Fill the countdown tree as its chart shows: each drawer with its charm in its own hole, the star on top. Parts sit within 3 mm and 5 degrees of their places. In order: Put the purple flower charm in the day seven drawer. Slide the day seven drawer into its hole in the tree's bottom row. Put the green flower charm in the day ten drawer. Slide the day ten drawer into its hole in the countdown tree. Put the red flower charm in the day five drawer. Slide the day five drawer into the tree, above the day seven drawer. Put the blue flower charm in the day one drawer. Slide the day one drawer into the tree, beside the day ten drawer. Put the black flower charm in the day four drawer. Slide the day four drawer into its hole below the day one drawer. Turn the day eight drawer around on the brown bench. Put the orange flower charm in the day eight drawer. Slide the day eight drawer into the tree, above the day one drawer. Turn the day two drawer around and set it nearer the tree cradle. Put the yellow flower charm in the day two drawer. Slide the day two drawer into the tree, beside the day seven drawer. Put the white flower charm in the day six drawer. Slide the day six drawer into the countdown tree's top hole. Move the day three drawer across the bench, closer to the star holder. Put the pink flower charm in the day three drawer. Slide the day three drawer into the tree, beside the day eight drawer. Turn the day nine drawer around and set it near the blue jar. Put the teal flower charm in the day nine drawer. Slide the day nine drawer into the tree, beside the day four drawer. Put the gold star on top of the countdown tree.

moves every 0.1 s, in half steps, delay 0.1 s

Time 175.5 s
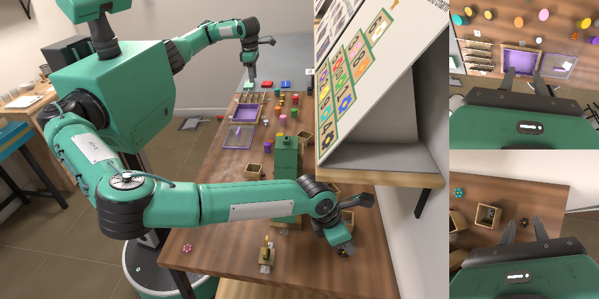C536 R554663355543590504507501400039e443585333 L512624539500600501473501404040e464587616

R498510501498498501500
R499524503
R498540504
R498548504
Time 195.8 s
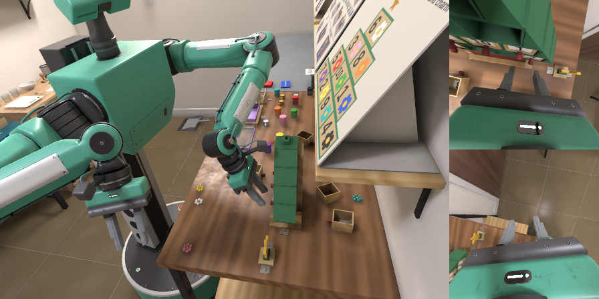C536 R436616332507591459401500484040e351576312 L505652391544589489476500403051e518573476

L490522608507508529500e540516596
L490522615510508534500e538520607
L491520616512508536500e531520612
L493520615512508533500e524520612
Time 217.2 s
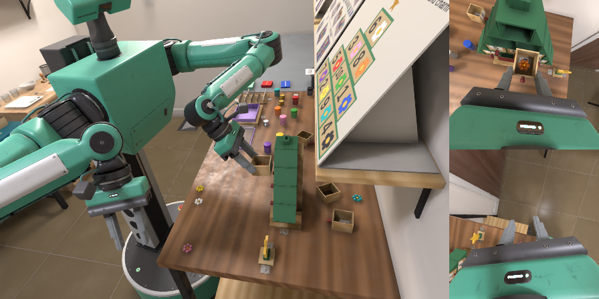C536 R436616333507591458401500485040e351576312 L503629401557581486476500403047e523576486

L500498500501500497500
L503496498
L506498498
L507500500
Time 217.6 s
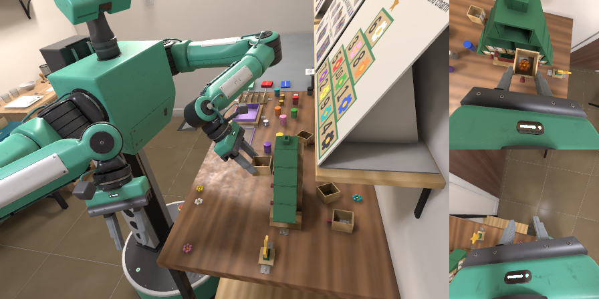C536 R436616333507591458401500485040e351576312 L503629400558580487477501403047e522575485

L508502502
L508500502
L507498500501498502500
L507496500502498506500
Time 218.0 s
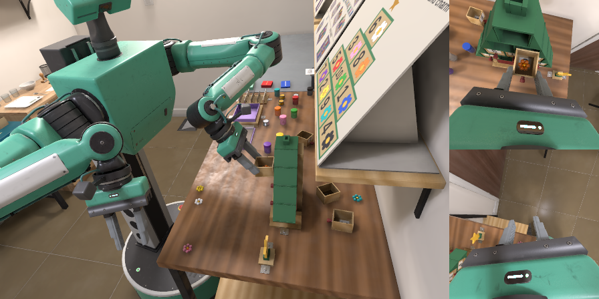C536 R436616333507591458401500484040e351576312 L505629400558580486476501403047e523576486

L510496501500500507500
L499500503499500498500
hold
hold
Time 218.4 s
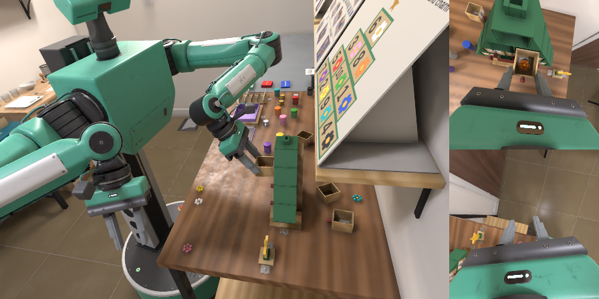C536 R436616333507591458401500485040e351576312 L505629400555583488477501403047e523576486

L499496503500500500500
hold
hold
L498498504
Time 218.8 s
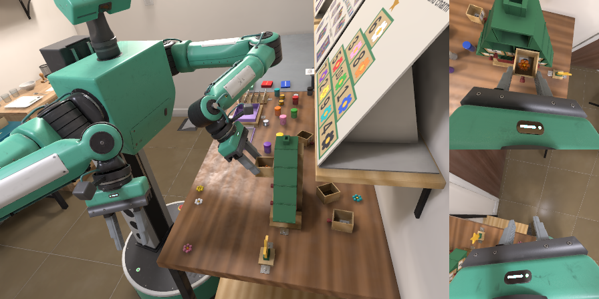C536 R436616333507591458401500484040e351576312 L505629400556582488477501403047e523576486

L493498504
L491498504
L491498504
L493494504501500504500
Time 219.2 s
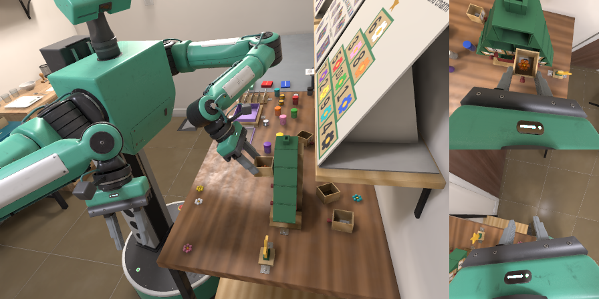C536 R436616333507591458401500484040e351576312 L504629400556582488477501403047e523576485

L496492505501500509500
L496490505501500509500
L496492505501500509500
L498494504
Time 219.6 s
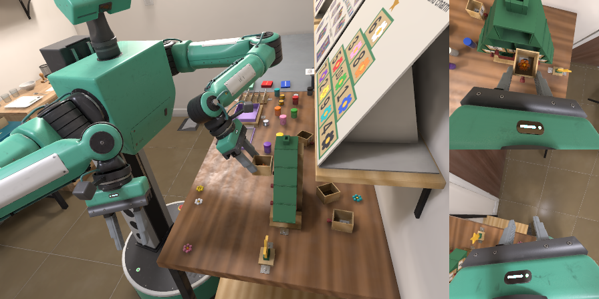C536 R436616333507591458401500485040e351576312 L503628401552585488477501403047e523576486

hold
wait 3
L499498503499500498500
L499500503498500494500
L501502502498500489500
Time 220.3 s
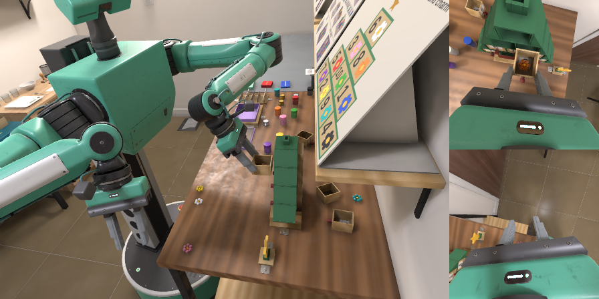C536 R436616333507591458401500485040e351576312 L503628401551585488477500403047e523577487

L501502502496500486500
L504502502498500489500
L506502501
L507502500
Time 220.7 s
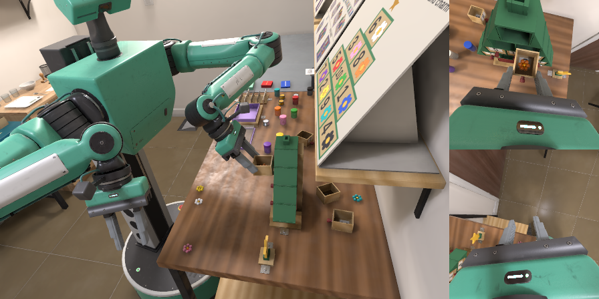C536 R436616333507591458401500485040e351576312 L504629401557581487477501403047e523576485

L507502500
L508500502498500501500
L507496500501500504500
L510494501500500507500
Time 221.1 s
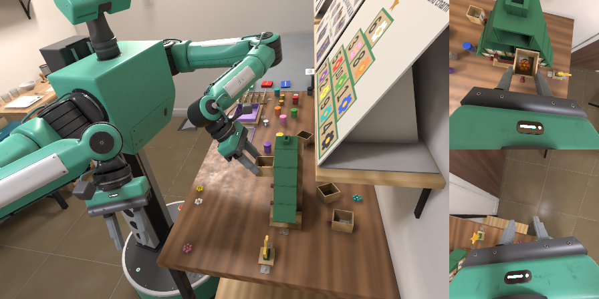C536 R436616333507591458401500485040e351576312 L505629400556582487477500403047e523577486

L499500503499500498500
L499502503498500494500
hold
hold
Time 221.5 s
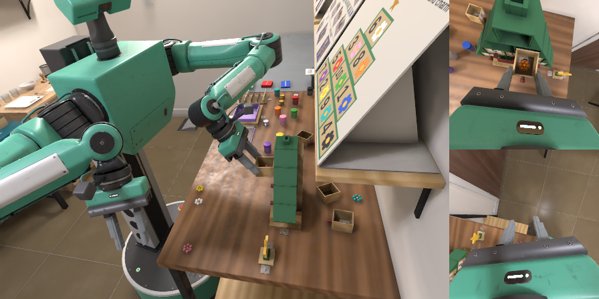C536 R436616332507591459401500484040e351576312 L505629400556582487477500403047e523577486

hold
L501498504500500500500
hold
L498498504500500500500
L495498503
L492500503
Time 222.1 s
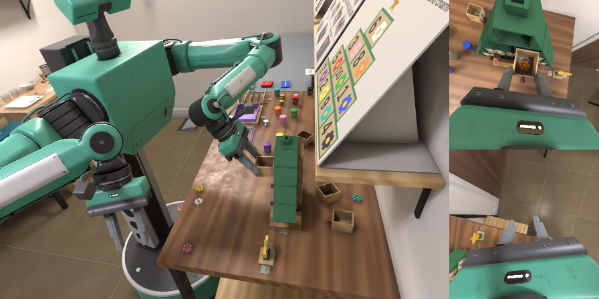C536 R436616333507591458401500484040e351576312 L505629400555582487477500403047e523577486

L491498504
L493494504501500504500
L495492503501500509500
L496492505502500511500
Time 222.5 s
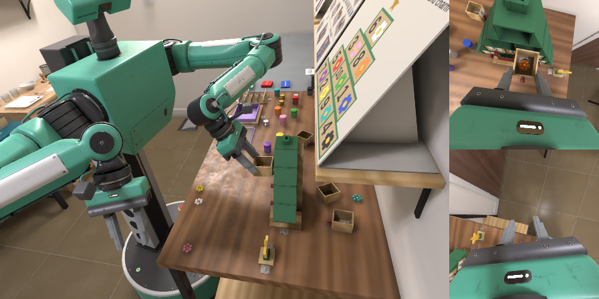C536 R436616333507591458401500484040e351576312 L504629401553584488477500403047e523577486

L496490505501500509500
L497492502501500504500
hold
hold
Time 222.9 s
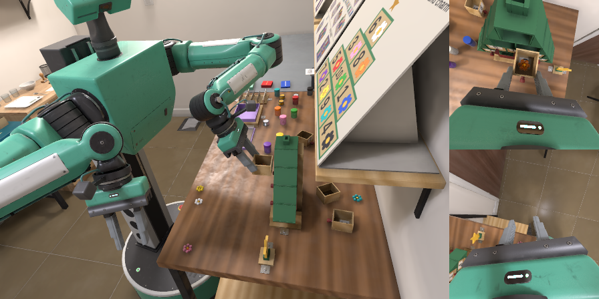C536 R436616333507591458401500484040e351576312 L503628401549587488477500403047e523578487

hold
hold
L499500503499500496500
L499502503496500483500
L501502502494502480500
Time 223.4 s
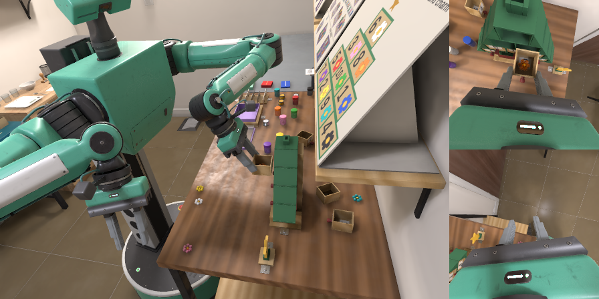C536 R436616333507591458401500485040e351576312 L503628401550586488477500403047e523577487

L504502502
L508502502
L510502501
L507500500
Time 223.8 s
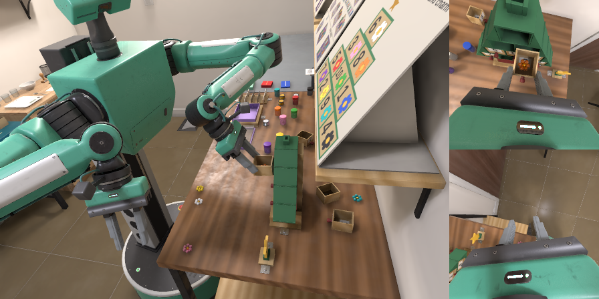C536 R436616333507591458401500485040e351576312 L505629400557581486476500403047e523577486

L506498501501500504500
L506494501503500508500
L508494502501498509500
L507494500501500509500
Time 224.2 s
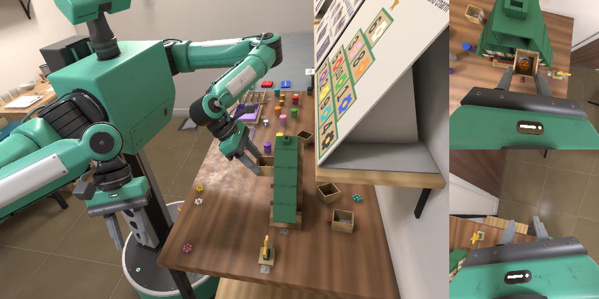C536 R436616333507591458401500485040e351576312 L506629400555583487476500403047e523577487

L506494501501500509500
L506494501502500506500
L507496500e499496498
L509498499e499494498
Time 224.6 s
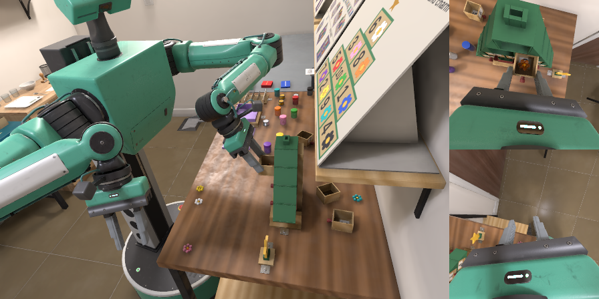C536 R436616333507591458401500484040e351576312 L508628400549586488476500403047e524578489

L510498501
L510498501500500500500
L510498501
L510498501
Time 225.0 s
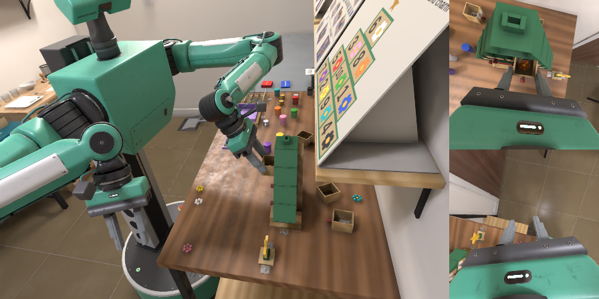C536 R436616333507591458401500485040e351576312 L510628399549586488476500403047e524577489

L510496501
L510496501
L510496501
L508496502500500500510
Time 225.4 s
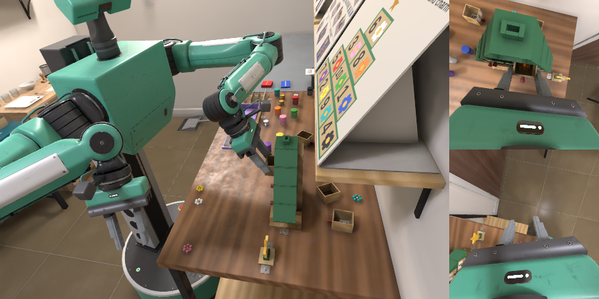C536 R436616333507591458401500484040e351576312 L512628399549587488476500403047e524577490

hold
hold
hold
L497500502
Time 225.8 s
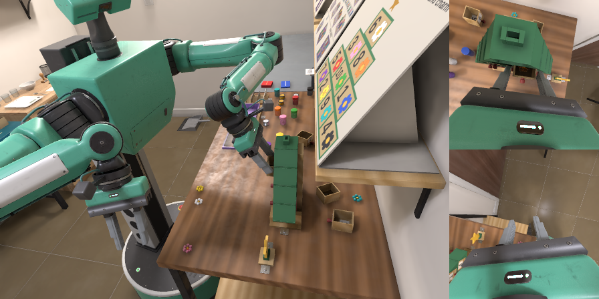C536 R436616333507591458401500484040e351576312 L514628398548587488476500403057e524577490

L492500503
L489500505
L489500505
L491500504
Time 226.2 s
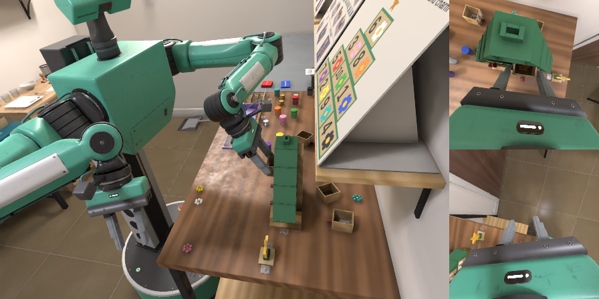C536 R436616333507591458401500484040e351576312 L512628399549587488476500403057e524577490

L492502506
L490502507
L489500505
L489500505
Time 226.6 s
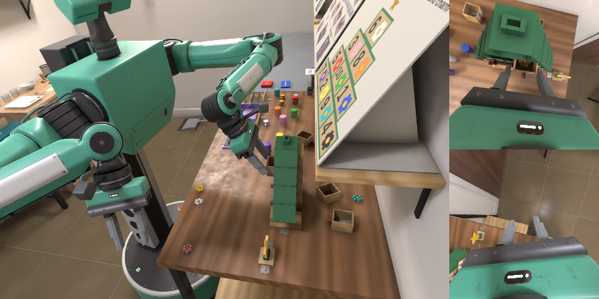C536 R436616333507591458401500485040e351576312 L511629399549587488476500403057e524578489

L489500505
L493500504
hold
L498498504500500500469
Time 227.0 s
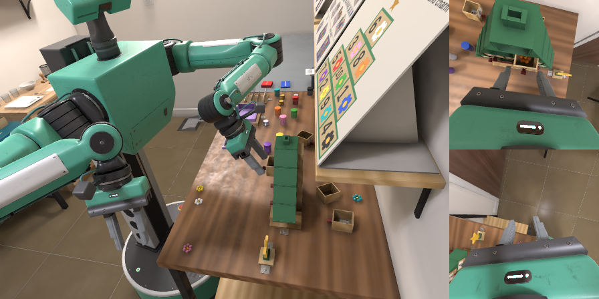C536 R436616333507591458401500485040e351576312 L509629399549587488476500403057e524578489

hold
hold
hold
hold
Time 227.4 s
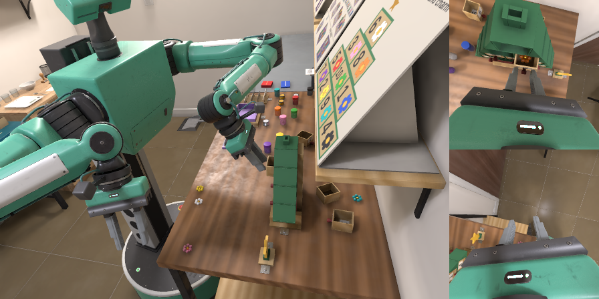C536 R436616333507591458401500484040e351576312 L509629400549587488476500403026e524578489

L503500501
L507500500
L510498501
L510498501
L507498500
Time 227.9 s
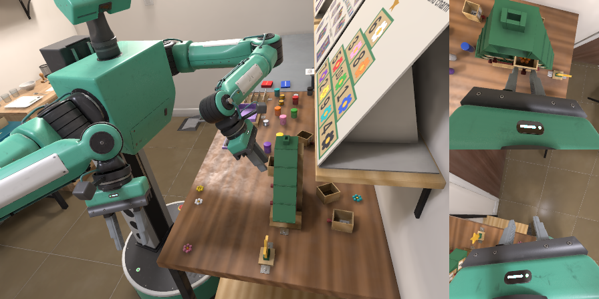C536 R436616333507591458401500484040e351576312 L510629399549587488476500403026e524578489

L507498500
L510498501
L510498501
L510498501e499494498
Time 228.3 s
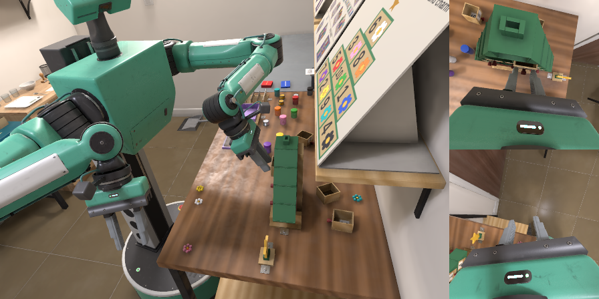C536 R436616333507591458401500484040e351576312 L512629399549587488476500403026e524579489

L509498499
L507498500
L508498502
hold
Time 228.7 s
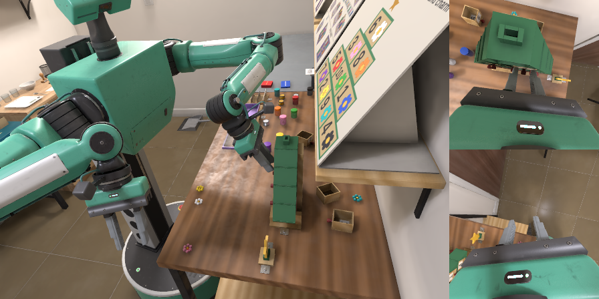C536 R436616333507591458401500484040e351576312 L514629398549587488476500403026e524578490

hold
L501498502
hold
L499498503499500498500
L487498506
L473498510
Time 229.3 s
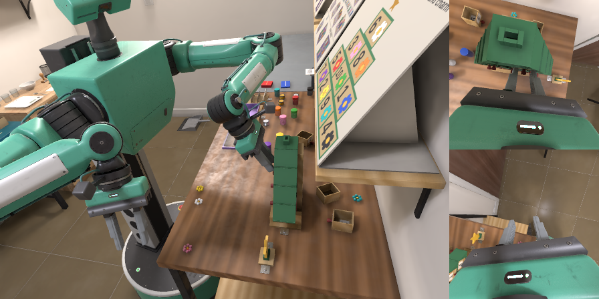C536 R436616333507591458401500485040e351576312 L515629398549587488476500403026e524578490

L468502514501504504500
L476506521501510509538
L491522544506516516500
L504540572509522521500
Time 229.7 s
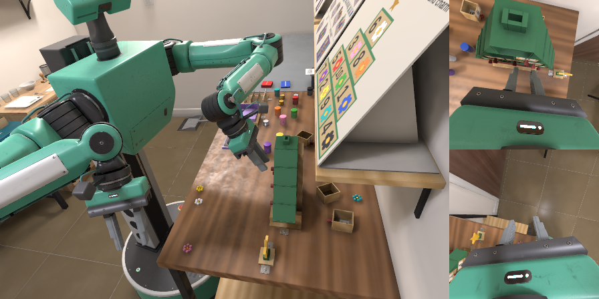C536 R436616332507591459401500484040e351576312 L509630401546588487473500404029e525579491

L513548592507524522500e523526603
L514550604509524521500
L514542608509520518500
L519536612509518518500
